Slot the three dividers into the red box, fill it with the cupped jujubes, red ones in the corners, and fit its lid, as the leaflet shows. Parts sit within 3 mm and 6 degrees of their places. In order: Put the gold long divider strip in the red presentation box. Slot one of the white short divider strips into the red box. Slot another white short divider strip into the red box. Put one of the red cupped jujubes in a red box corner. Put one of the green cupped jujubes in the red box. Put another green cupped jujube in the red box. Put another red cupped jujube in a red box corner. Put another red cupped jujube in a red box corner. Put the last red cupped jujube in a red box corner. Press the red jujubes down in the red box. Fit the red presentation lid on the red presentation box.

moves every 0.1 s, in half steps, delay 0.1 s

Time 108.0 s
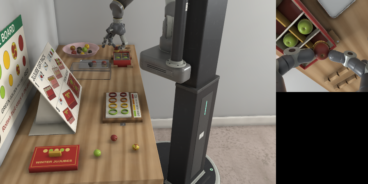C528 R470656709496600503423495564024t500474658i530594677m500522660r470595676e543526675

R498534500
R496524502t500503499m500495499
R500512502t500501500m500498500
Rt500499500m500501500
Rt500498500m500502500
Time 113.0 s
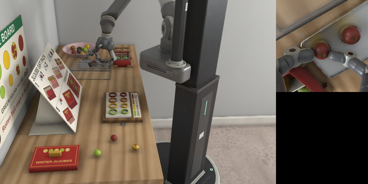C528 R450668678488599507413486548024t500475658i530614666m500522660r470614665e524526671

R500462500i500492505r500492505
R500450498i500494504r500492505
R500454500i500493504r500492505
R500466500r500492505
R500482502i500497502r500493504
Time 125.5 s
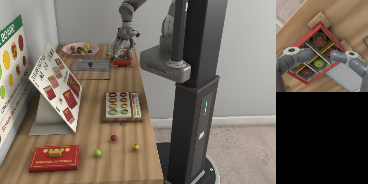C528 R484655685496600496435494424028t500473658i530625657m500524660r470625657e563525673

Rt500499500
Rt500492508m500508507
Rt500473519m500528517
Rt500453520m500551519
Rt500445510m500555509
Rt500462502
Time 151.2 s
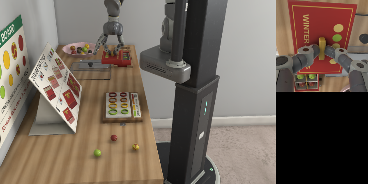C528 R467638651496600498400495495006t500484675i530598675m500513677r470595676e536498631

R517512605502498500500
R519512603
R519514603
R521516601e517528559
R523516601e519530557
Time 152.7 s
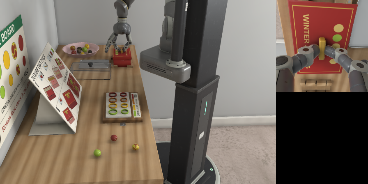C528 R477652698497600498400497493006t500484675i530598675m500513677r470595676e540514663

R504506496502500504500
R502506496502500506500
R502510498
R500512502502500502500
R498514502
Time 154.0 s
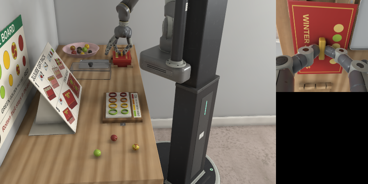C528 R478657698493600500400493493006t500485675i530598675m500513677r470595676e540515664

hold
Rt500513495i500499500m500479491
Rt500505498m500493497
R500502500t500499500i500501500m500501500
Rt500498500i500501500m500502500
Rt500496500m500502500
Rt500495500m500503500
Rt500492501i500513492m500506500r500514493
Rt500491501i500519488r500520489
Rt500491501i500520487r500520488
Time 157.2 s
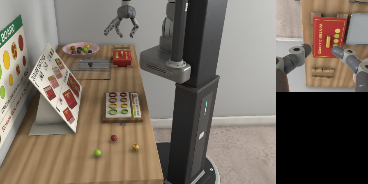C528 R485624688500600500400500493040t500467676i530624657m500530678r470624657e547498635

hold
hold
hold
hold
hold
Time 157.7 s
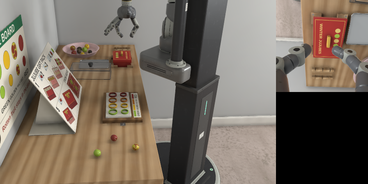C528 R486624688500600500400500493040t500467676i530624657m500530678r470624657e547498635

hold
hold
hold
hold
hold
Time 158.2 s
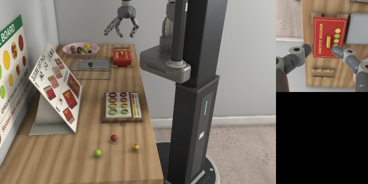C528 R486624688500600500400500493040t500467676i530624657m500530678r470624657e547498635

done
